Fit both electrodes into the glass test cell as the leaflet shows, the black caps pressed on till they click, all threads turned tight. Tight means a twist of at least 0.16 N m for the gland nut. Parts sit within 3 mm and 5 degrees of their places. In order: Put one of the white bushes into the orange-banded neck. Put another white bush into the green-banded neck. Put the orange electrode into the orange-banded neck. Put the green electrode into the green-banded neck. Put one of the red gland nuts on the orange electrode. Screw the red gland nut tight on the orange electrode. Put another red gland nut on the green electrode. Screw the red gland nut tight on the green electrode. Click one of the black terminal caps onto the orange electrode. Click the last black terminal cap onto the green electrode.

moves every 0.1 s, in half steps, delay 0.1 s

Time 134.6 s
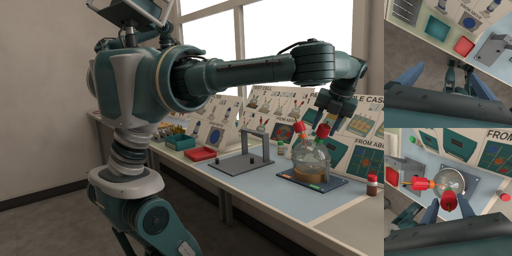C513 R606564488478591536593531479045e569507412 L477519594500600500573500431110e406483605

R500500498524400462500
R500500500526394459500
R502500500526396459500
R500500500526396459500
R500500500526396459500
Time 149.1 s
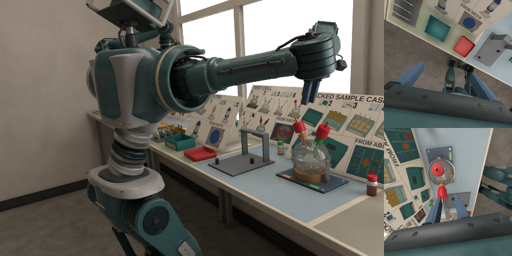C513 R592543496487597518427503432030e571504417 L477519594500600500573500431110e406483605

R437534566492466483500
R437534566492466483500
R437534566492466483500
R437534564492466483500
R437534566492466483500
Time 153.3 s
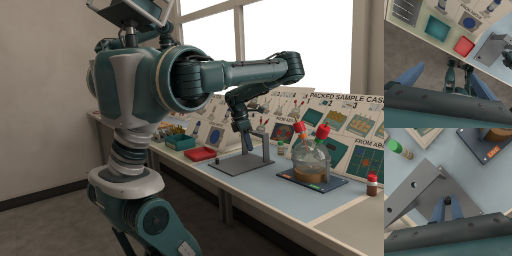C513 R558584539527596497503496400015e576508476 L477519594500600500573500431110e406483605

R547412463484500491500
R556418458481500490500
R560420456481500488500e499450469
R564422455480500486500e497450470
R564424455480500486500
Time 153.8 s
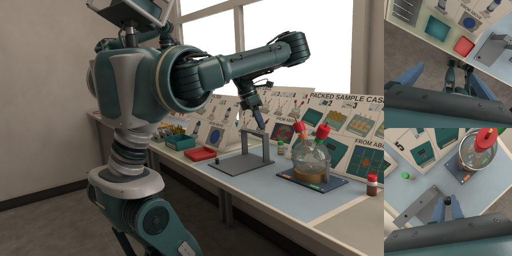C513 R570564529534593484502483402015e576495468 L477519594500600500573500431110e406483605

R564424455481500488500
R561426453481500488500
R559438454481500490500
R554458457483500489500e493470477
R536490467e492474483
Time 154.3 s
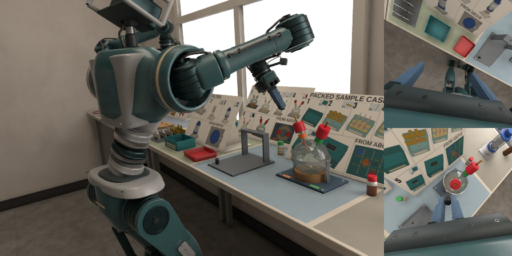C513 R586546517543585469499466406015e575487460 L477519594500600500573500431110e406483605

R516516482e496488491
R504518491
R502508498
hold
hold
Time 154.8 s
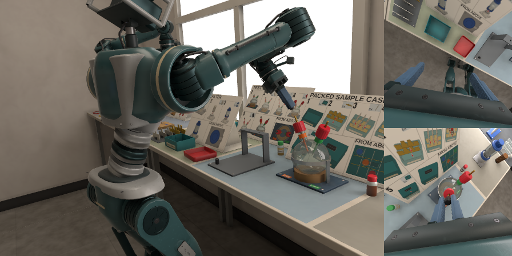C513 R590547513545583467498464407015e575485459 L477519594500600500573500431110e406483605

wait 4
R500502502
hold
R500500500
hold
R500500498
R502510498
R505522495
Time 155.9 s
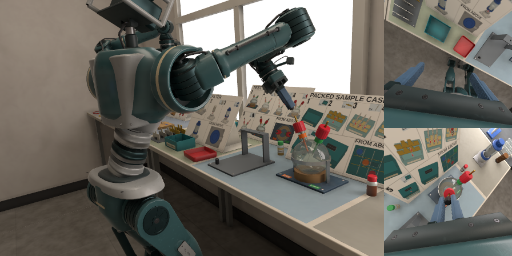C513 R590549513545583467498464407015e575486459 L477519594500600500573500431110e406483605

R506528490
R506526490
R504522491
R505520493
R505520493
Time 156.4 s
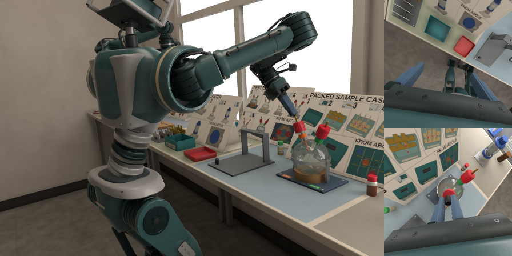C513 R591554511546583467498464407015e576488458 L477519594500600500573500431110e406483605

R506524490
R509532488
R508530488
R509536488
R509540486
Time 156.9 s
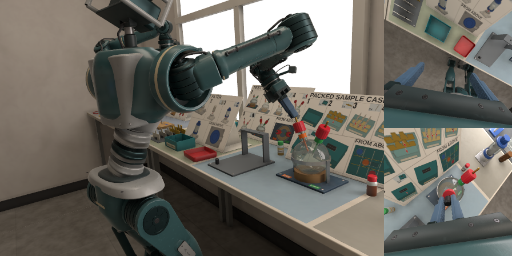C513 R592558510546582467498464407016e576490457 L477519594500600500573500431110e406483605

R508530490
R505522493
hold
hold
R503516495
R502508498
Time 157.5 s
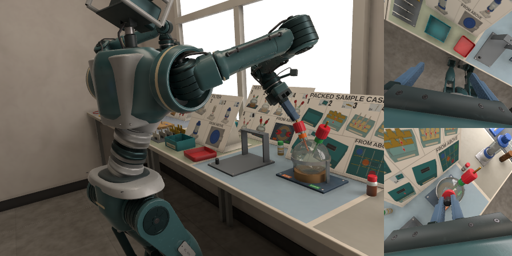C513 R592558510546583467498464407015e576491457 L477519594500600500573500431110e406483605

R500502500
R498496502
hold
R499496504500500500500
hold
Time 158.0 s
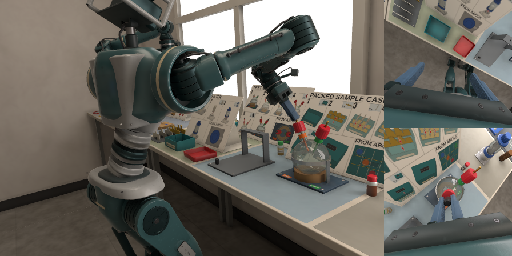C513 R592558510545583467498464407015e576491457 L477519594500600500573500431110e406483605

hold
R498496502500500500512
hold
hold
hold
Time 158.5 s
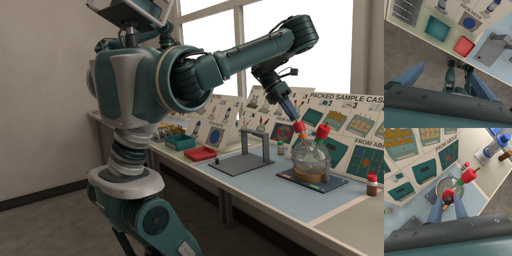C513 R592557510545583466498463407027e576490457 L477519594500600500573500431110e406483605

hold
hold
R497486507
R491470514500500500503
R474460529503500503500
R454468539506500507500
